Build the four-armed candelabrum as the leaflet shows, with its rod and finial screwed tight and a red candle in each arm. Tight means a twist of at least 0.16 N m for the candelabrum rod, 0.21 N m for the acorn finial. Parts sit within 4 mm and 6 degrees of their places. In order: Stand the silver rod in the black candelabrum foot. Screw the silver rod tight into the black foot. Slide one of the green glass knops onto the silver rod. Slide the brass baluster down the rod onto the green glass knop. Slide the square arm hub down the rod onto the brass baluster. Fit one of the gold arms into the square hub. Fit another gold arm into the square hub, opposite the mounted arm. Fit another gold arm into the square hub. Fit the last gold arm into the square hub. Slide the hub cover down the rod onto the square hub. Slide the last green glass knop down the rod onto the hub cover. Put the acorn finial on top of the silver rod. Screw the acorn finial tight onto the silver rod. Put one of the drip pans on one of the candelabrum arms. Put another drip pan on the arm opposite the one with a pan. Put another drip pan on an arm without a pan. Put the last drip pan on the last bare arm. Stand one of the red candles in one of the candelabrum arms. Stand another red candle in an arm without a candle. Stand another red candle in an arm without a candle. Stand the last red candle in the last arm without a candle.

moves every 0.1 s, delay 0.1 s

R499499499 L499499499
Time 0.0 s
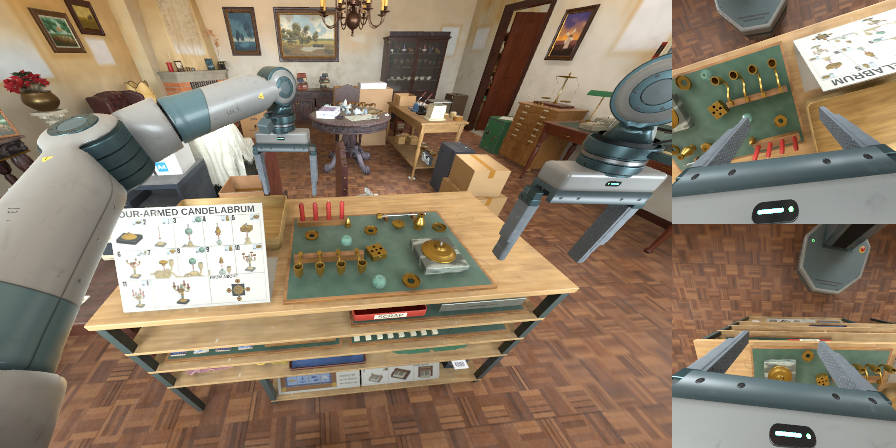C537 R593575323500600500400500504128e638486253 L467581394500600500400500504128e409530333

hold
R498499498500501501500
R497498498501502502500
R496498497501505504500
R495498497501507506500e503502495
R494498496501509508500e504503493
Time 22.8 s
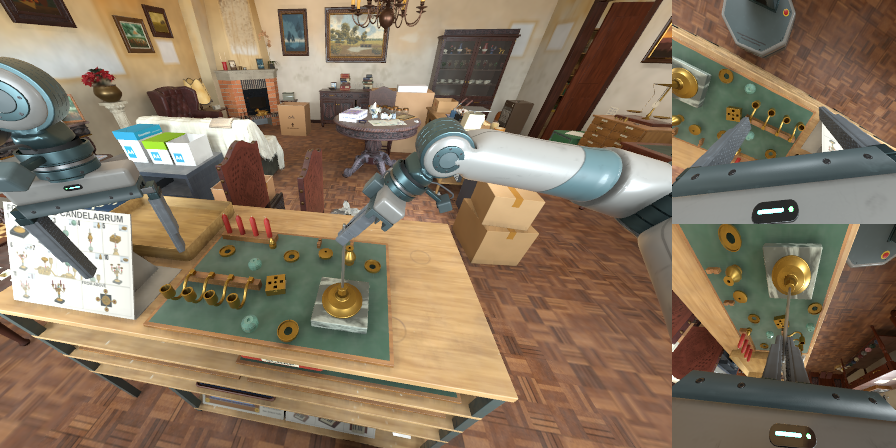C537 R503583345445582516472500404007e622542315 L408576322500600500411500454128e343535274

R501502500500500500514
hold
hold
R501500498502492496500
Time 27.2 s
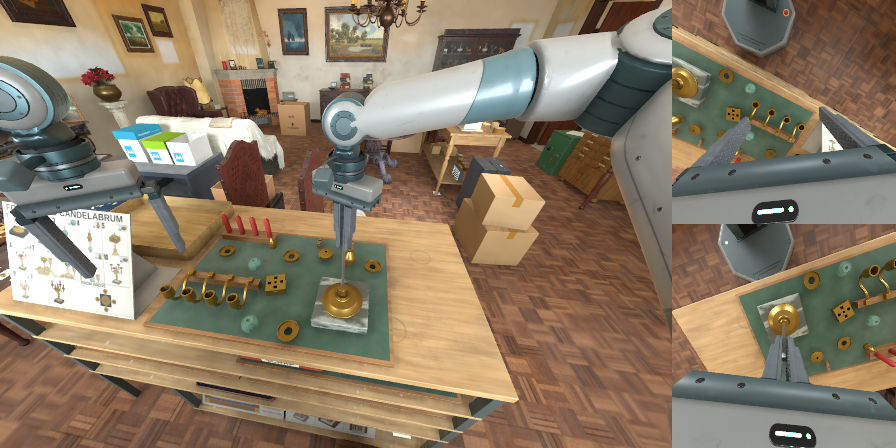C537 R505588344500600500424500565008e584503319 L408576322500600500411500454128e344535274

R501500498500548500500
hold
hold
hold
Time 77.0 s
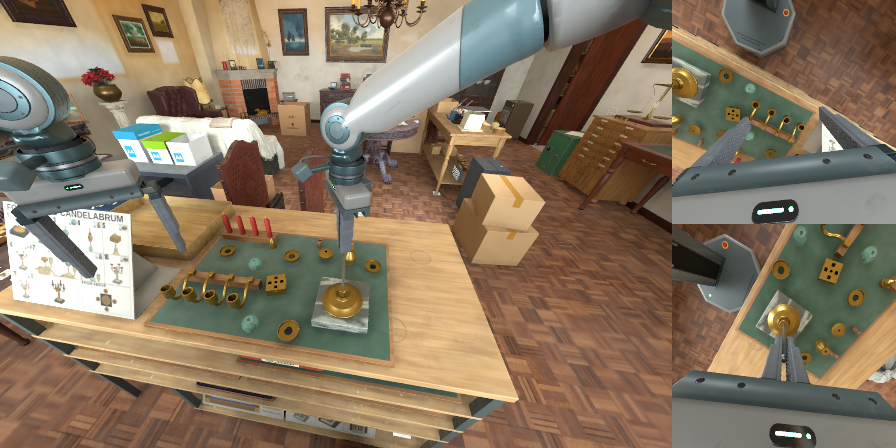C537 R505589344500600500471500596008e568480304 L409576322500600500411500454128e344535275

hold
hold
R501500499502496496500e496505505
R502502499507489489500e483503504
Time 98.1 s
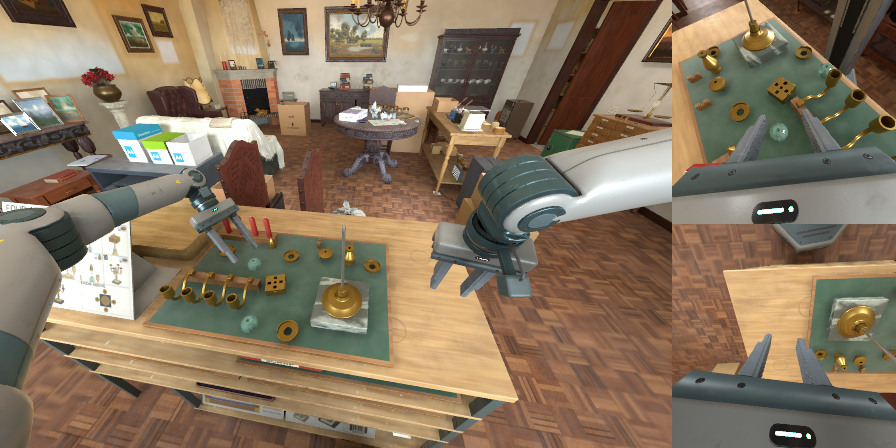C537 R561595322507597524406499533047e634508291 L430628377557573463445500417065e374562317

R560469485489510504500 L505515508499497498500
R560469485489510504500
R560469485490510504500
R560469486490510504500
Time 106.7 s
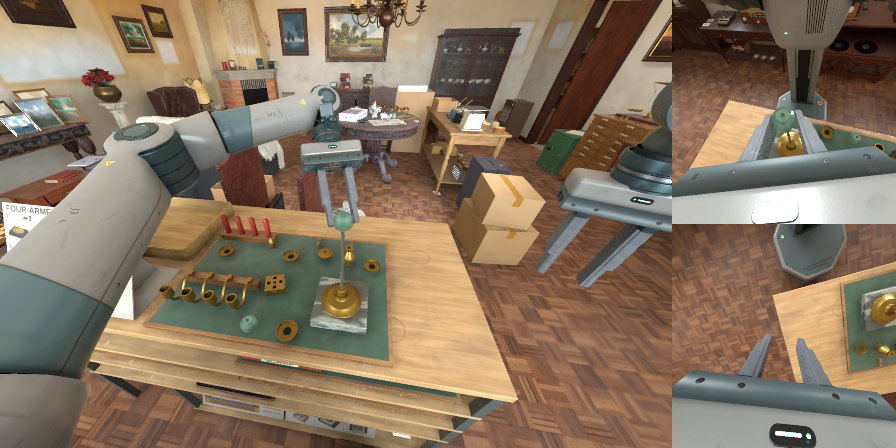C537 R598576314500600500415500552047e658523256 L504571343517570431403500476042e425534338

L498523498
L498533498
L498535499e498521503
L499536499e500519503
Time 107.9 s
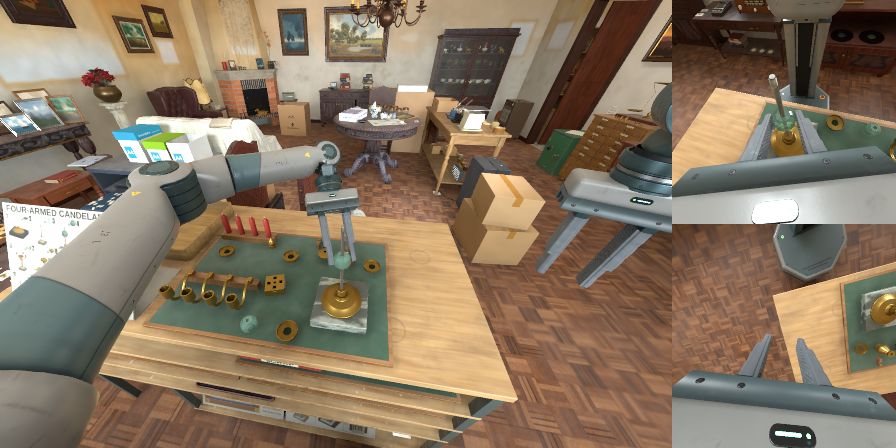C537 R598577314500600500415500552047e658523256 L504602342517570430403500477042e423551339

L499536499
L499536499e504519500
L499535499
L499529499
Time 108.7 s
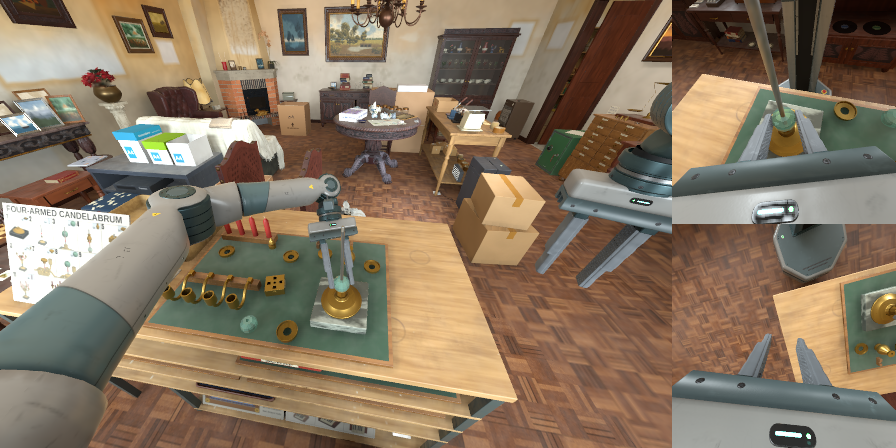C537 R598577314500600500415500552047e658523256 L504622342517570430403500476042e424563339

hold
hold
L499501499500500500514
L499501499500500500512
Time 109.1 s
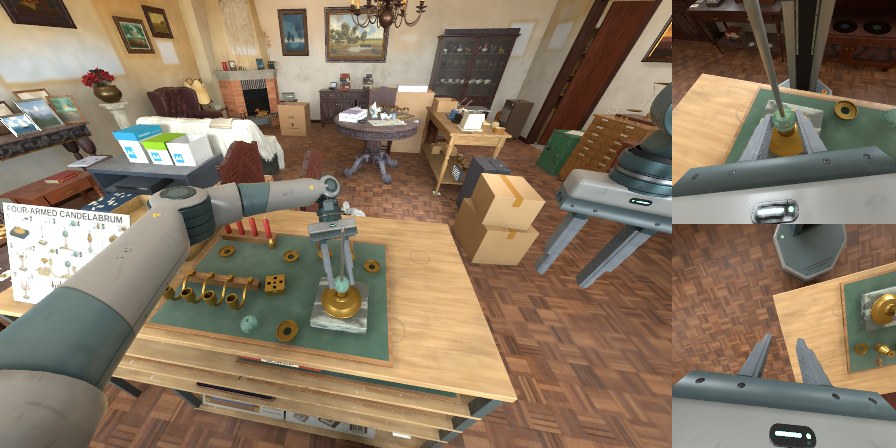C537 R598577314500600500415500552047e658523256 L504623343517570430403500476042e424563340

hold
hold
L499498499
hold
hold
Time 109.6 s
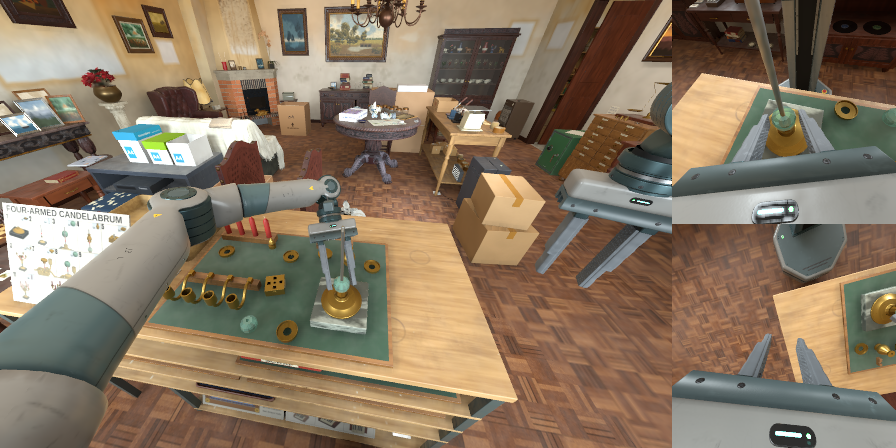C537 R598577314500600500415500552047e658523256 L504623342517570430403500476054e424563339

hold
L495491513
L493484527501499500500
L495482541503493501500
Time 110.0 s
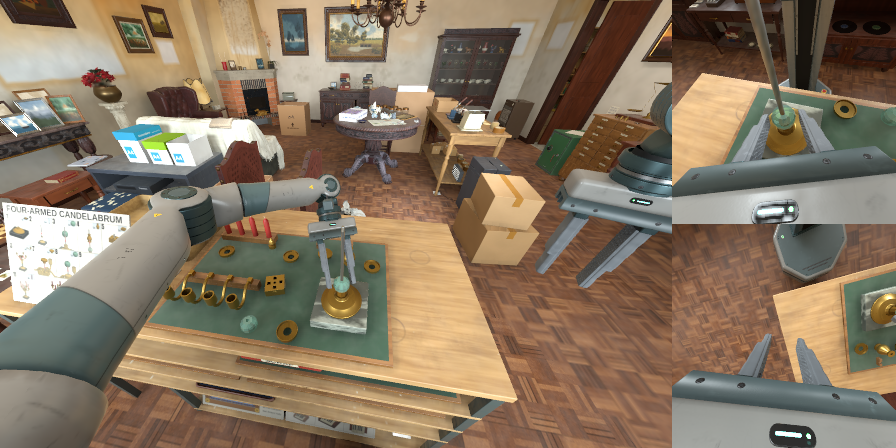C537 R598577314500600500415500552047e658523256 L503622345517570430403500476054e424563339

L500487548505486503500
L508495555508474506500
L515502561511464508500e502486500
L520507565513457509500e498485500
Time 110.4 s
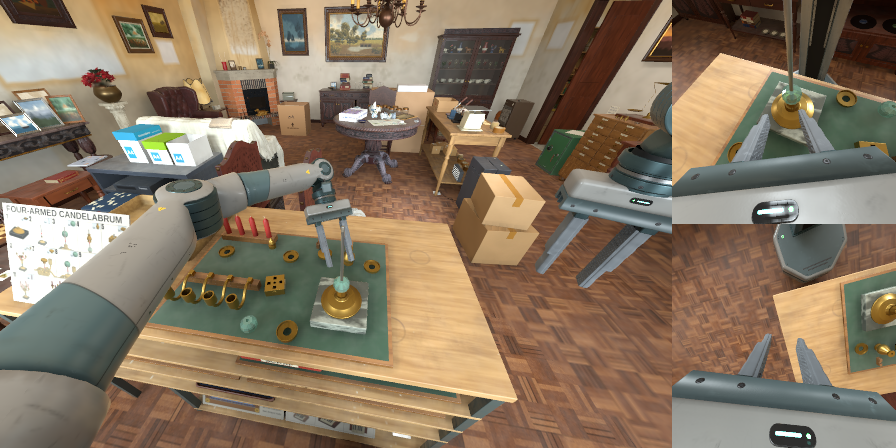C537 R598577314500600500415500552047e658523256 L504618361526574438409498459054e428560340

L520510565513455509512e498486500
L517514557512461507500
L513518544510469505500
L508516527506481503500
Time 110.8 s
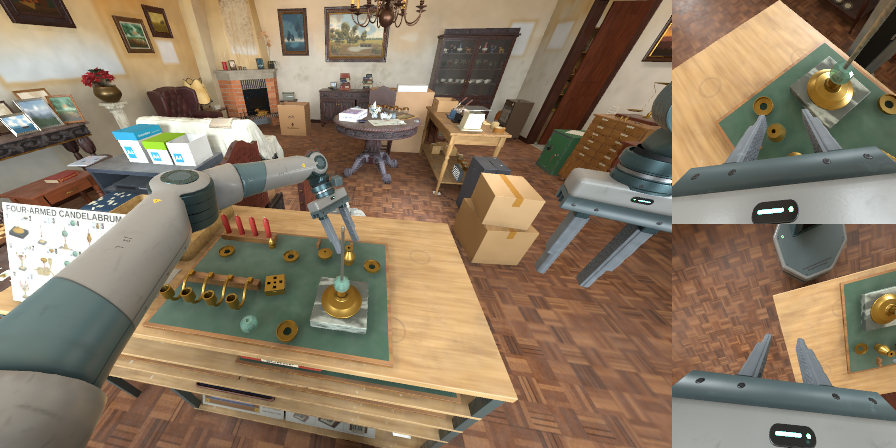C537 R598576314500600500415500552047e658523256 L511622381541584465438498422066e428555340

hold
hold
hold
L499499498501499500500
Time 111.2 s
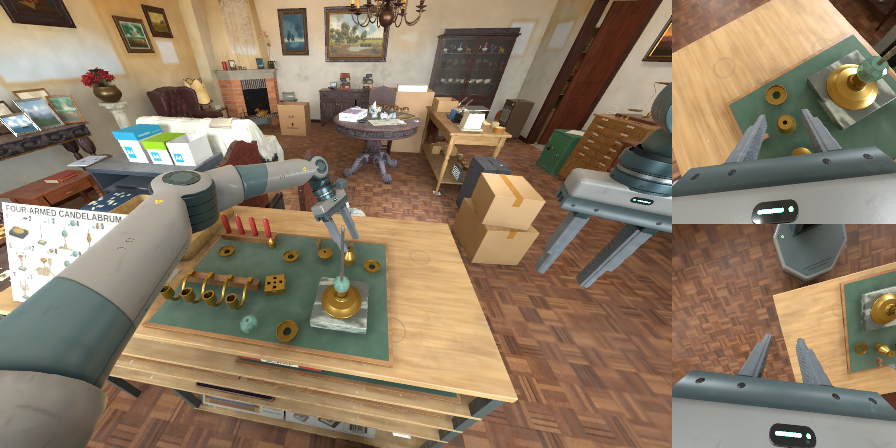C537 R598577313500600500415500552047e658523256 L512626386543586473447500415066e428555340

hold
hold
L499499499
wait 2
L499511499
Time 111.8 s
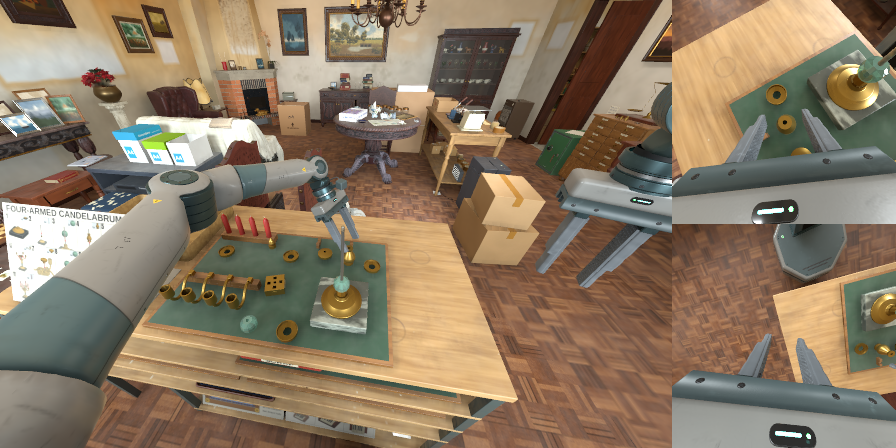C537 R598577313500600500415500552047e658523256 L512626386543587474448500415066e427555340

L499522499
L499531499
L500532499
L500530499
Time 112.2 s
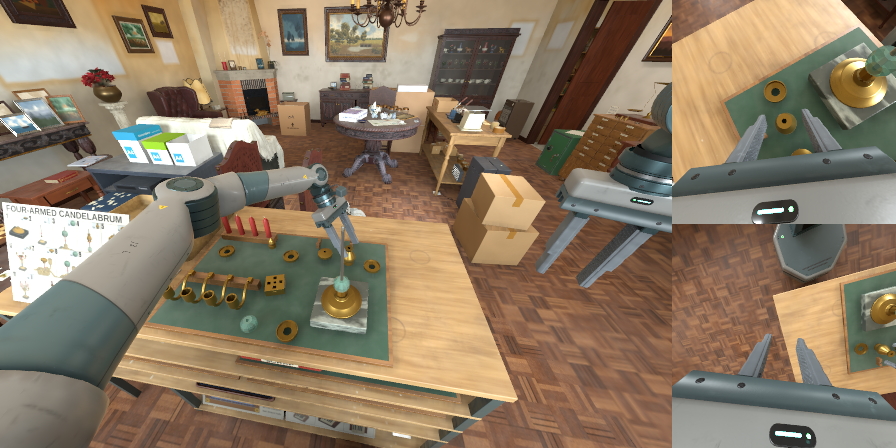C537 R598577314500600500415500552047e658523256 L512633387543586474448500415066e428558340

L499528499
L499523499
L499519498
L499511499
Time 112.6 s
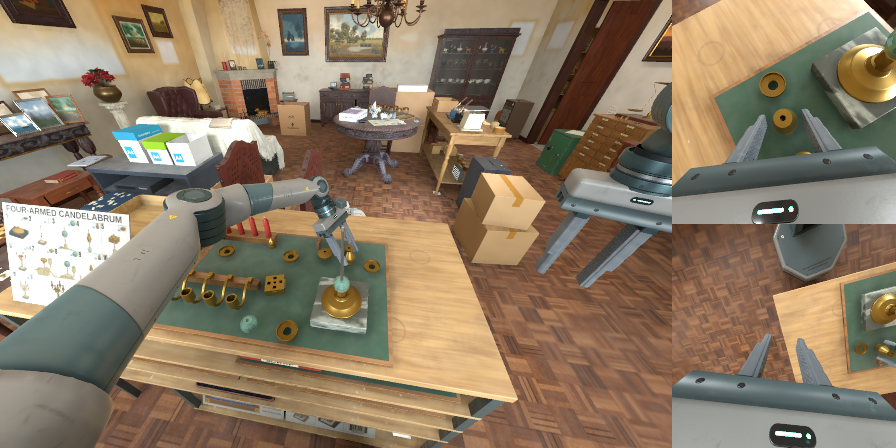C537 R598577313500600500415500552047e658523256 L513642387543586474448500415066e430565340

hold
hold
L499499498500500500460
L499499498500500500460
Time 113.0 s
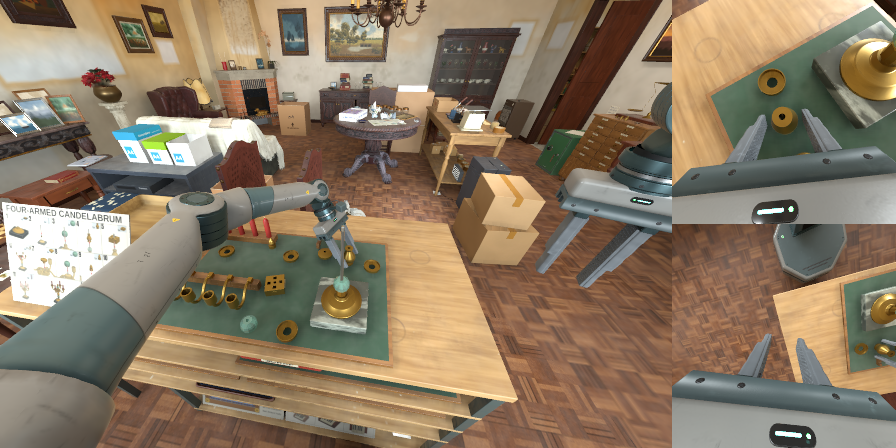C537 R598577313500600500415500552047e658523256 L513644387543586474448500415066e430566340

L499499498500500500460
L499499499500500500490
L499499499500500500490
L499499499500500500490
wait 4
L498485497501501500500
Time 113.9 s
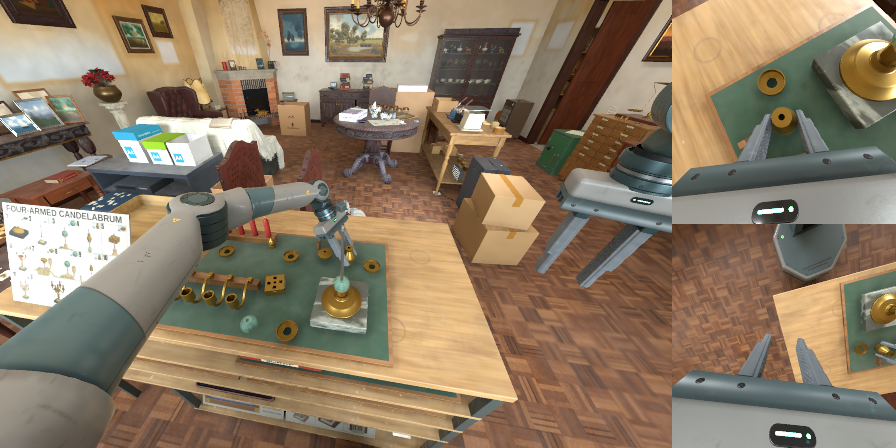C537 R598577314500600500415500552047e658523256 L513644387543586474448500415045e430566340

L498471494501502500500
L497454488500505500500
L496446481500507500500e489467500
L495442475499509500500e489465499
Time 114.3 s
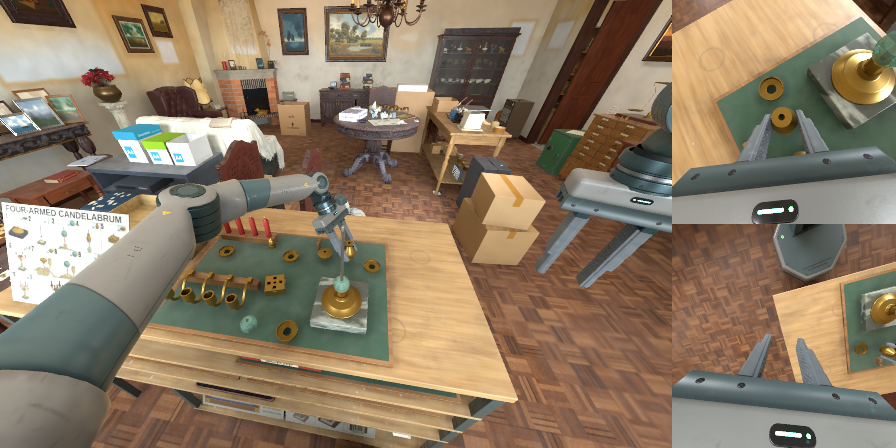C537 R598577313500600500415500552047e658523255 L512637385542587474446501416045e428562340

L494441473500510500500e488464498
L494441473499510500500e489467496
L494441473499510499500e492468497
L494440474499510499500
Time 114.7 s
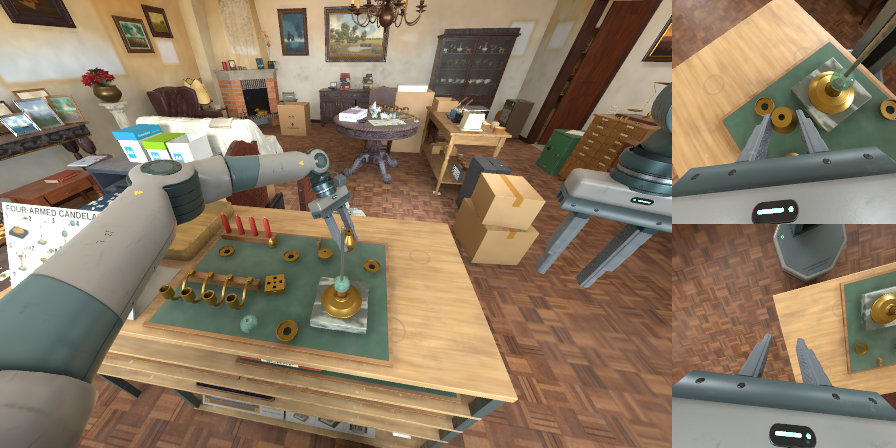C537 R598576313500600500415500552047e658523256 L511616376539587469437501422045e423550339

L494440473499510500500
L495440473499510500500
L494441473500510500500
L495441473500510500500
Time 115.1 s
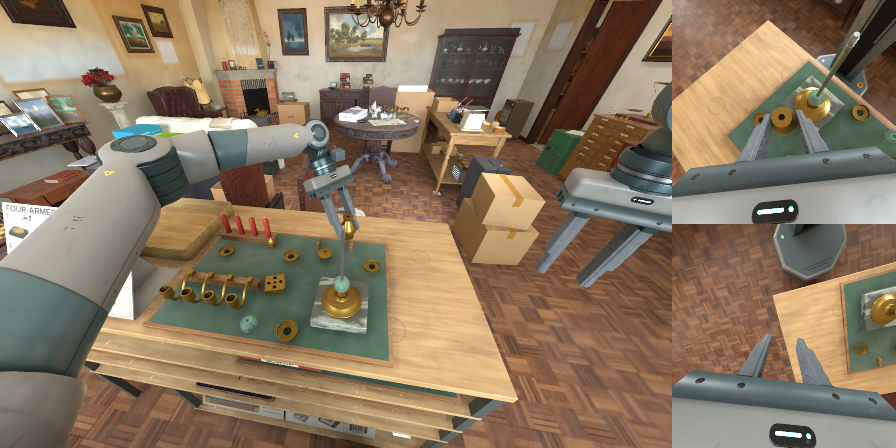C537 R598576313500600500415500552047e658523256 L509597368535587465429500430045e420539337

L494441473500510500500
L494439470499511500500e503469493
L493438468499512500500e502468491
L493445466499511500500e501471491
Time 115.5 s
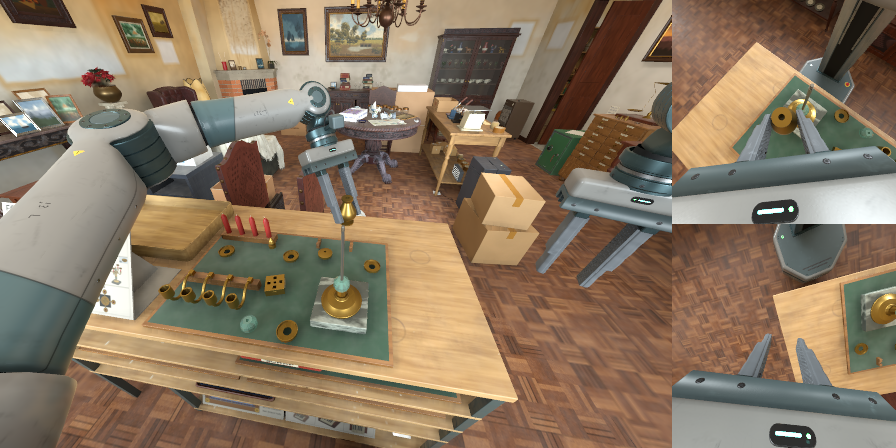C537 R598576314500600500415500552047e658523256 L508578359531587461421500439045e418529335

L493456464500510500500e498477492
L492473463499509500500e494486494
L492488463499508500500
L493502472499506500500
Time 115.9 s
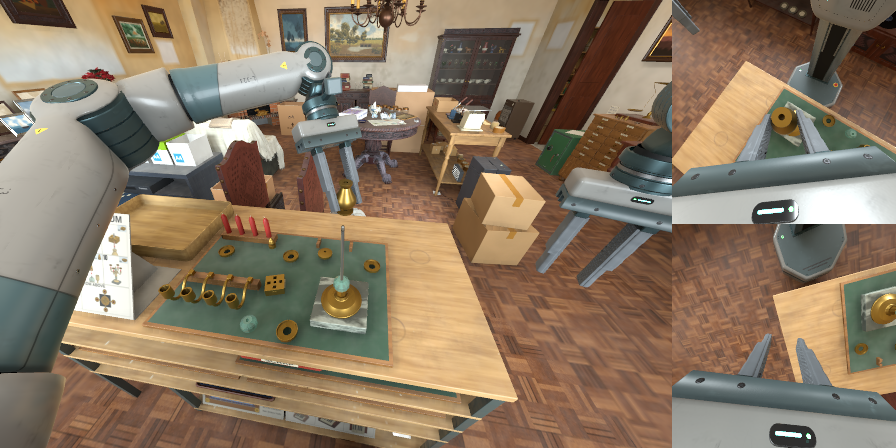C537 R598576314500600500415500552047e658523256 L505564348526587457414500448045e417520332

L495511483
L498510492
hold
L499501498
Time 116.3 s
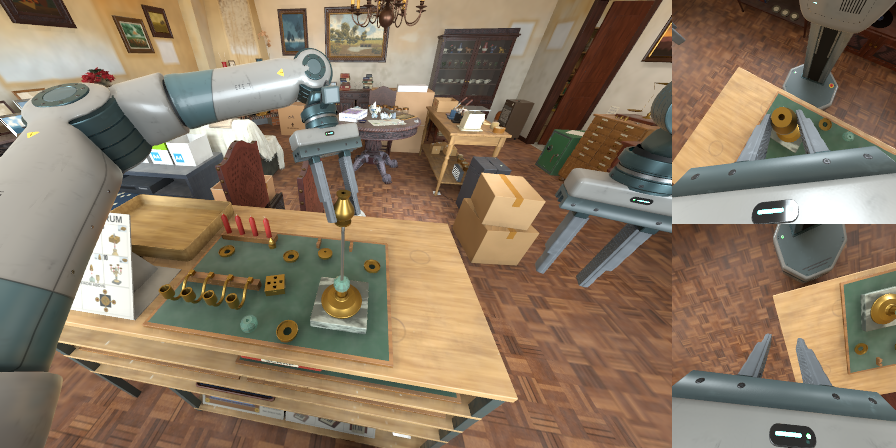C537 R598577314500600500415500552047e658523256 L504567342524586456412500452045e414521332

hold
hold
hold
L499502499500500499500
L499505499
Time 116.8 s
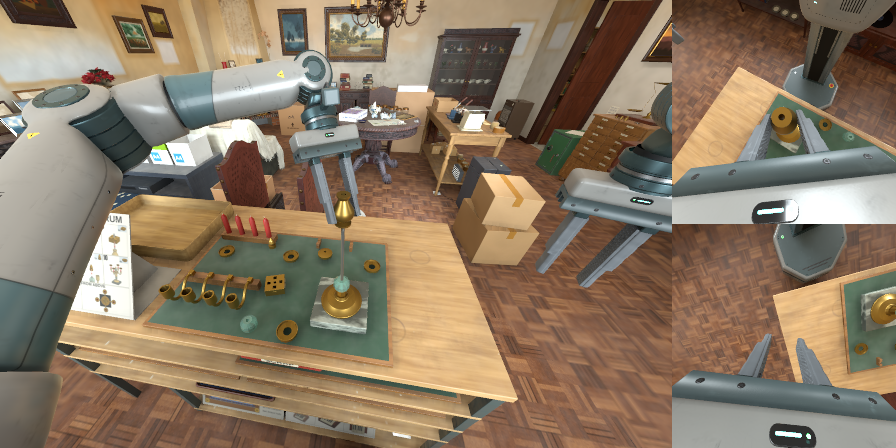C537 R598576314500600500415500552047e658523256 L504567342524587456412500452045e414521332

L499508499
L498508499
hold
hold
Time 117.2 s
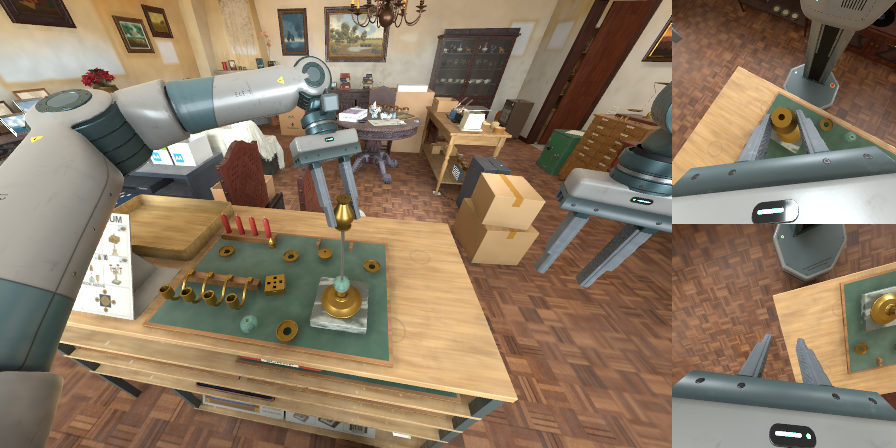C537 R598577314500600500415500552047e658523256 L504570342524586456412500452045e413523332

L499500499
hold
hold
L499510499
L499521499
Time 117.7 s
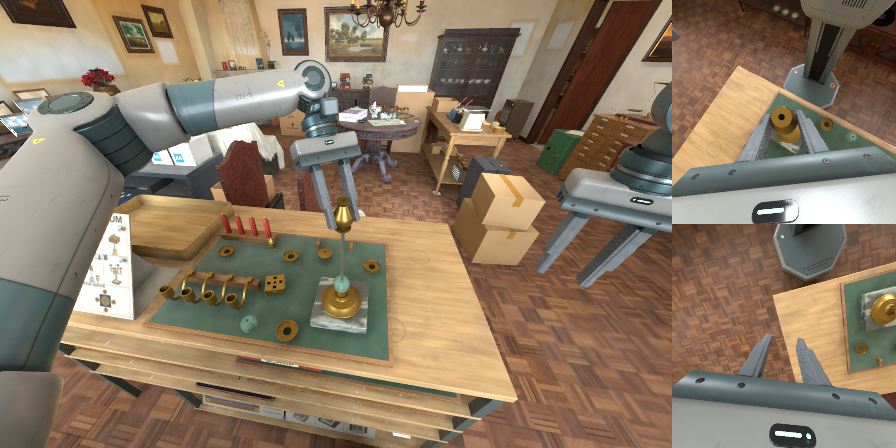C537 R598577314500600500415500552047e658523256 L504571342524586456412500452045e413523332

L498531499e498515504
L498533499
L498533498
L499533499
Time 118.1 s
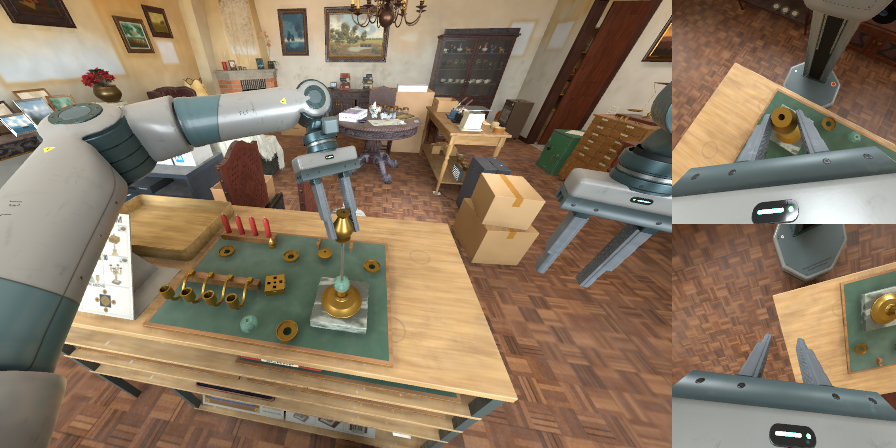C537 R598577314500600500415500552047e658523256 L504579342524586456412500452045e412527333

L499534499
L499534499
L499534499
L499533499e499518503
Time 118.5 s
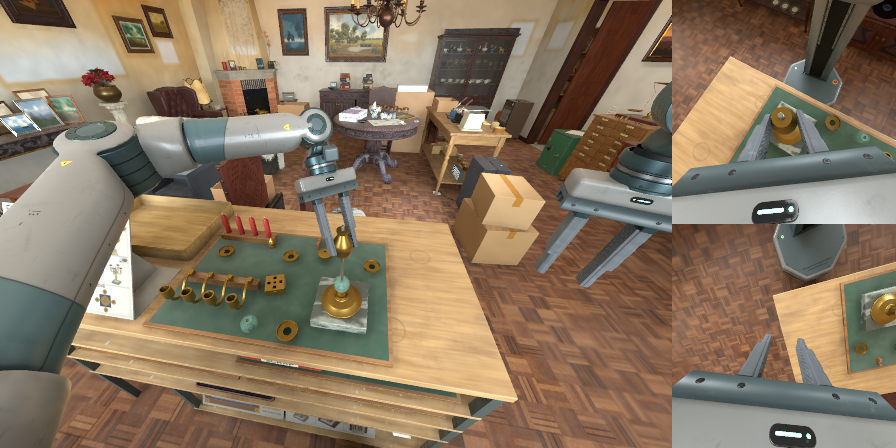C537 R598576314500600500415500552047e658523256 L504591342524586456412500452045e411534334

L498533499e502518504
L498533499e500519503
L499533499e501519503
L499533499e502519503
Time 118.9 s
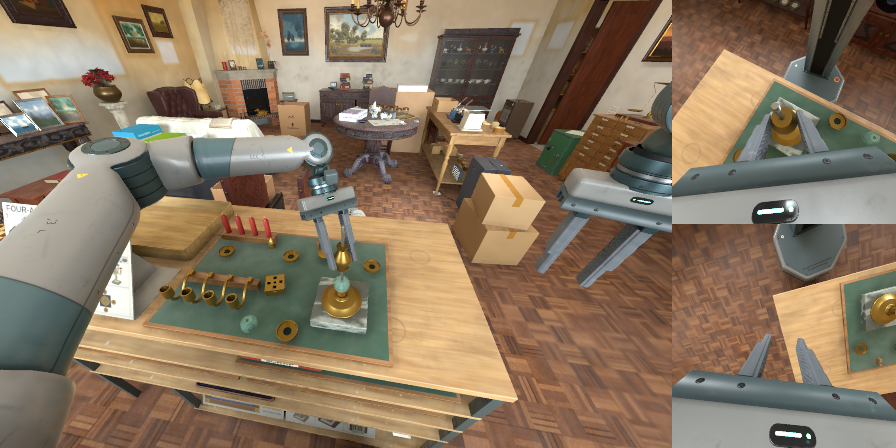C537 R598576314500600500415500552047e658523256 L504602342524586456412500452045e411540335

L499527499
L499520499
L499511499
hold
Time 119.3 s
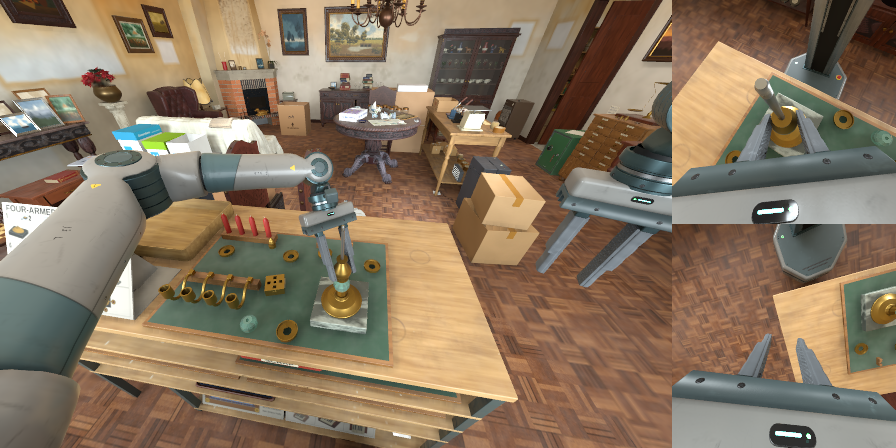C537 R598576314500600500415500552047e658523256 L504611342524586456412500452045e411545336

hold
hold
hold
L498501499500500500514
L498501499500500500510
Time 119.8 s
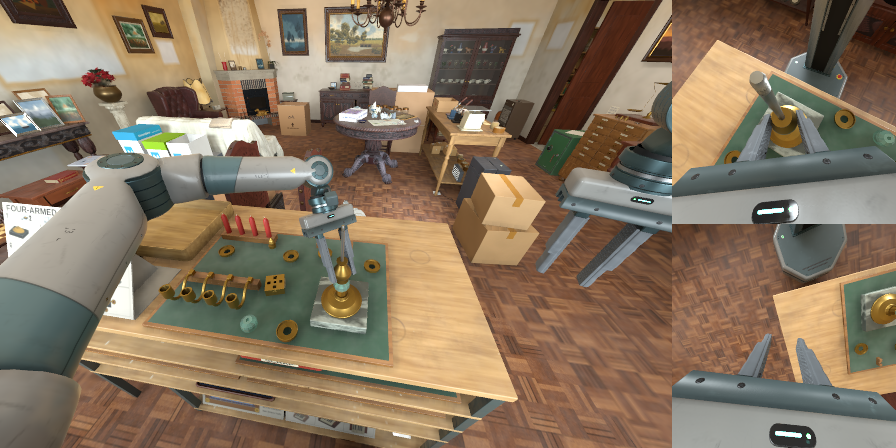C537 R598576314500600500415500552047e658523256 L505613342524586456412500452045e411545336

L499500499
hold
hold
hold
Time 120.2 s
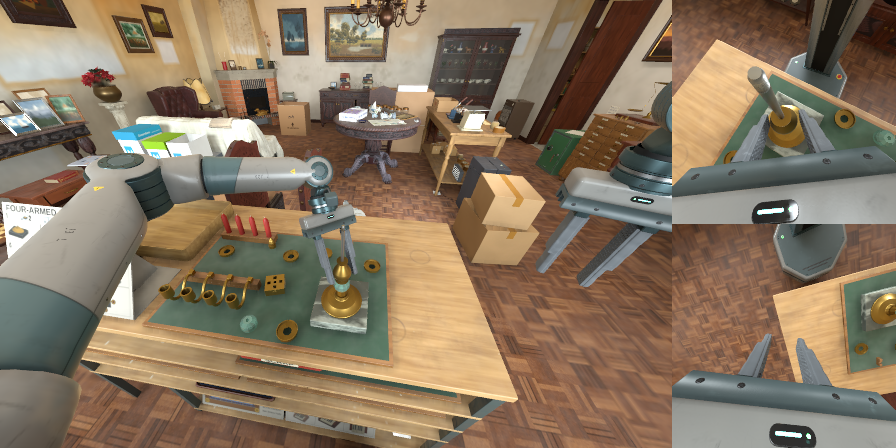C537 R598576314500600500415500552047e658523256 L504613342524586456412500452055e411546336

hold
L498489499
L498477499
L499460499
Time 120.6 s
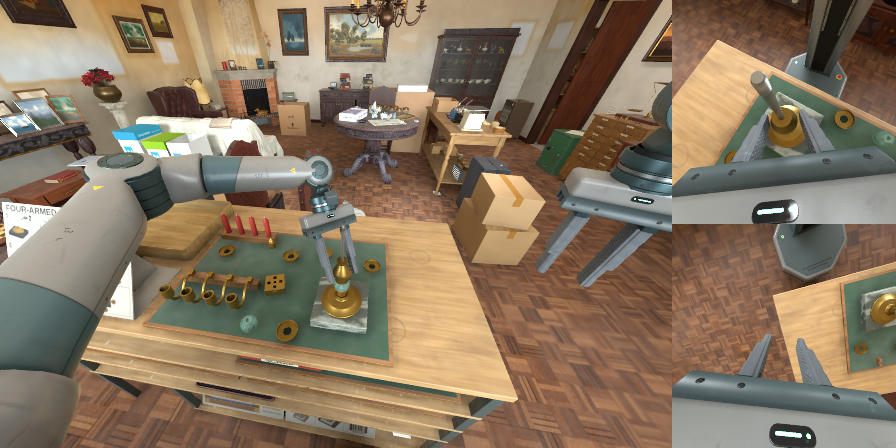C537 R598576314500600500415500552047e658523256 L504613342524586456412500452055e411545336

L499449499e502473497
L499442499e503469496
L499440498e504467495
L499439498
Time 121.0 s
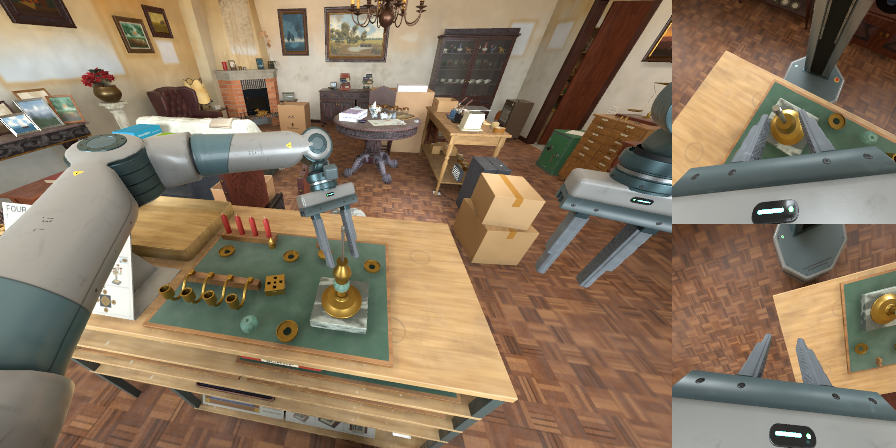C537 R598577314500600500415500552047e658523256 L504596342524586456412500452055e411538335

L498442499
L495451500500498501500
L488466502501493503500
L476496506503485506500
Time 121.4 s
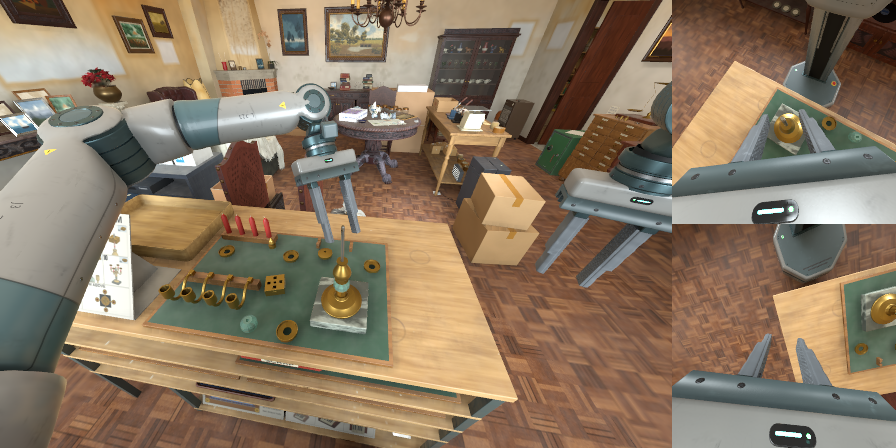C537 R598577314500600500415500552047e658523256 L504578342524587456413500451055e411528333

L464525511505477509500e466495487
L456545514506472511500e461501486
L453553515506470512525e461503485
L453555515506470513500
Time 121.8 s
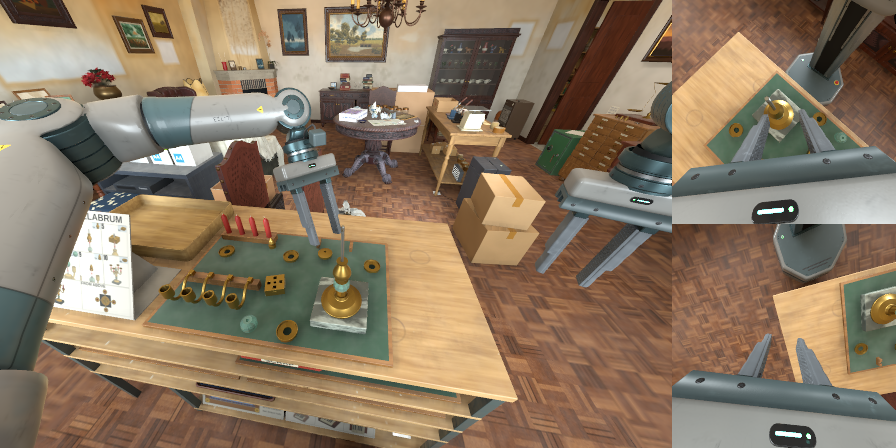C537 R598576314500600500415500552047e658523256 L493586346525591467429495430055e402525329

L453555515506470513500
L453555515507470513500
L452554515507470513500
L452554515507469513500e481506491
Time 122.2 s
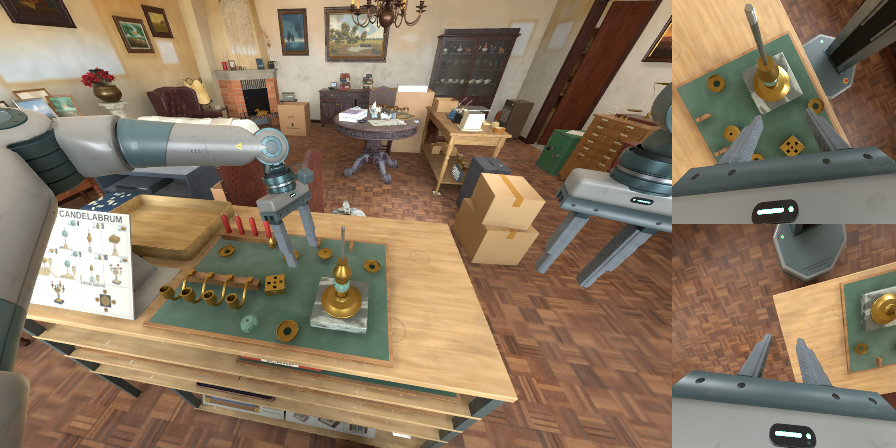C537 R598577314500600500415500552047e658523256 L478604352520596482458492410080e391527324

L452554515506469513500e487506494
L452554515506469513500e492507497
L453554515506471513500
L459553512506475511500
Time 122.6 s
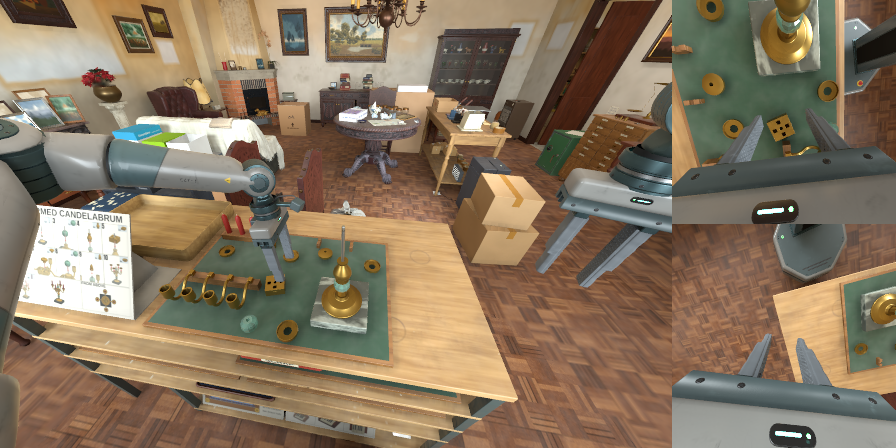C537 R598576314500600500415500552047e658523256 L462622357509599494493494400080e385529322

L468549510505480509500
L480534505
L490517502502494503500
hold
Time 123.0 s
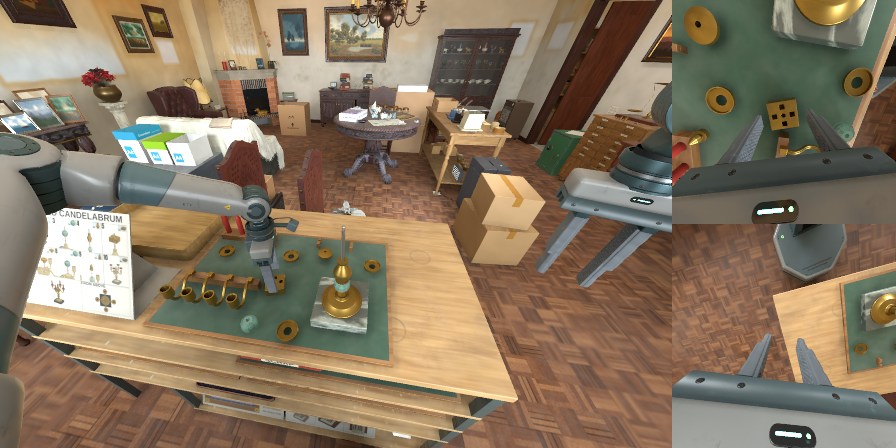C537 R598576314500600500415500552047e659523256 L452637360501600499515499401080e384534322

L499500499
hold
hold
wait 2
L500499500
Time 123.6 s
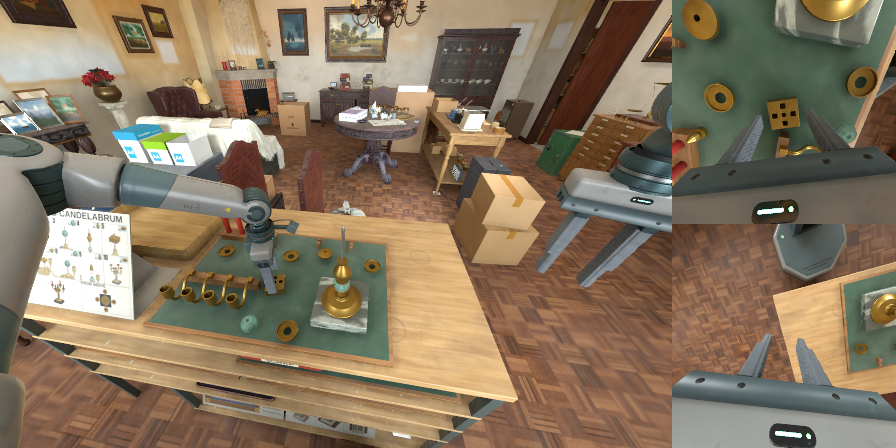C537 R598576314500600500415500552047e658523256 L452638361500600500516500401080e384534323

hold
hold
L500500499
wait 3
L499510499
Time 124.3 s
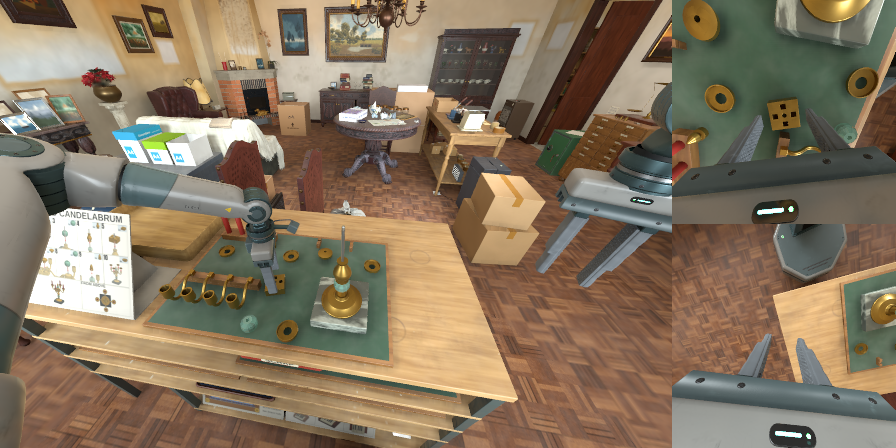C537 R598576314500600500415500552047e658523256 L452638361500600500516500401080e384534323

L500520498
L500525498e505513506
L500521499
L499513499
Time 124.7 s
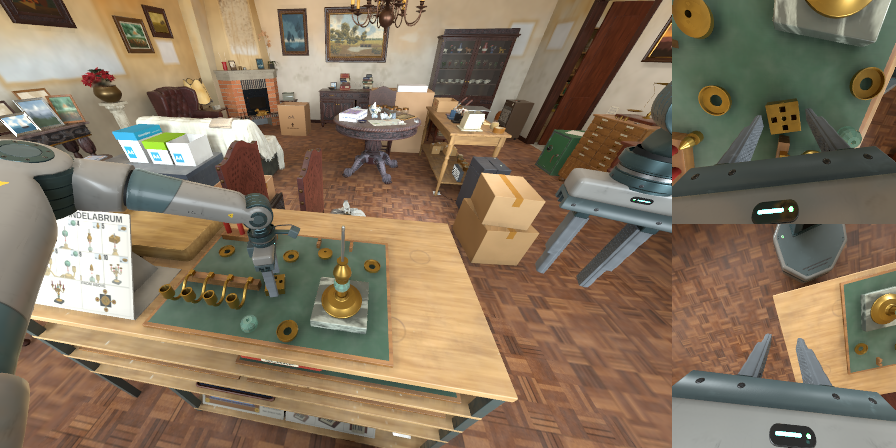C537 R598576314500600500415500552047e658523256 L452643361500600500516500401080e385537324

hold
hold
L499500499500501500460
L499500499500500500460
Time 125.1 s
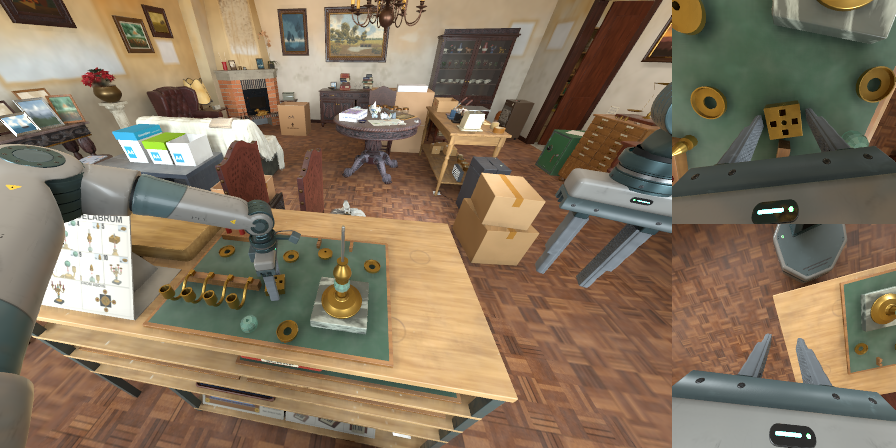C537 R598577314500600500415500552047e658523256 L452647361500600500516500401080e386539325

L499499499500500500460
L499499499500500500490
L499499499500500500490
L500499499500500500490
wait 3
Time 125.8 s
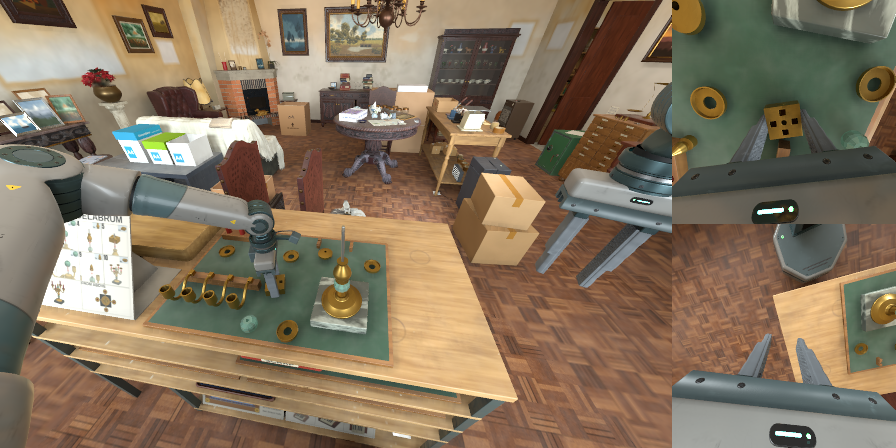C537 R598577314500600500415500552047e658523256 L452647361500600500516500401058e386539325

hold
L502485498500501500500
L505470497
L513453495500503500500
L521445492500504500500e509469498
L527441490500505500500e514466499
